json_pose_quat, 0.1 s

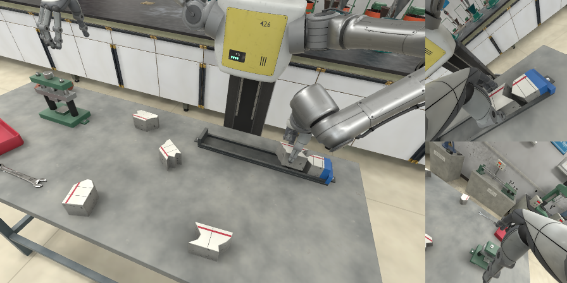R 472 -482 283, 0 0 -100, 100 0 0, 104, tips 9 -10 133, 25 112 135, 7 113 135, -11 113 131. L 440 242 63, 9 0 -100, 100 3 9, 43, tips 14 -21 134, 26 -80 135, 8 -81 135, -11 -47 60. Base. Camera 1003 157 520, -72 -22 -65, -35 93 7
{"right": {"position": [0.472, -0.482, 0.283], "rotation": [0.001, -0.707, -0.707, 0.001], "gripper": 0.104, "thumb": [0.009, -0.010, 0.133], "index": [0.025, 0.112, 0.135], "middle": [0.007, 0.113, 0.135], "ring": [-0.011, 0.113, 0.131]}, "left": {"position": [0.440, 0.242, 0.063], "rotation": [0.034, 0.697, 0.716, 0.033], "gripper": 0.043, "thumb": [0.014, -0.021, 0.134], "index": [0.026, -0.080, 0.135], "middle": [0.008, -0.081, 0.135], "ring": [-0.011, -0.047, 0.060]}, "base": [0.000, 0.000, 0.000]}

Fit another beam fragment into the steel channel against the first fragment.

{"right": {"position": [0.472, -0.482, 0.284], "rotation": [0.002, -0.707, -0.707, 0.000]}, "left": {"position": [0.439, 0.243, 0.057], "rotation": [0.034, 0.697, 0.716, 0.034], "gripper": 0.029, "thumb": [0.018, -0.065, 0.118], "index": [0.023, -0.057, 0.129], "middle": [0.006, -0.057, 0.127], "ring": [-0.011, -0.046, 0.061]}}
